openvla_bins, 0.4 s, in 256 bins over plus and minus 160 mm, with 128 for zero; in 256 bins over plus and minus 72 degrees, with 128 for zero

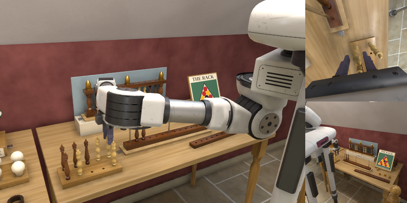R -181 151 1030, -3 93 37, 49 33 -81, 40. Base. Camera 635, 3 -93 -36

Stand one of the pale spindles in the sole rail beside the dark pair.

128 132 129 128 128 128 0 128 128 128
